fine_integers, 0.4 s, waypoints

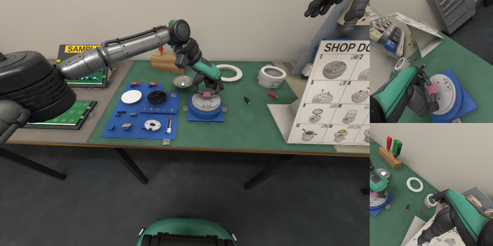R 542 -275 1101, 1 0 -100, 100 0 1, 96, tips 15 -12 123, 21 106 124, 4 106 125, -13 107 122, -28 104 102. L 589 -58 856, 0 1 -100, 0 100 1, 12, tips 18 -27 107, 17 -65 108, 6 -44 65, -10 -41 58, -22 -41 53. Base. Head 3 37. Camera 192 3 1183, 62 4 -78, 4 -100 -1
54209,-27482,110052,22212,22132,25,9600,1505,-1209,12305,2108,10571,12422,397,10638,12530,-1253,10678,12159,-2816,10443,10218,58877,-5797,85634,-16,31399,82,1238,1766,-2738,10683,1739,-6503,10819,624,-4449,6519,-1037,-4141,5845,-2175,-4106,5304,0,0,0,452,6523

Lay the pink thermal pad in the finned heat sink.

54166,-27388,110120,22206,22130,29,9600,1492,-1200,12307,2113,10562,12425,393,10631,12533,-1256,10666,12164,-2815,10434,10224,58926,-5861,85096,2,31323,66,0,1759,-2961,10552,1785,-6009,10621,623,-4468,6585,-1053,-4151,5815,-2113,-4031,5276,-1,2,-1,456,6497
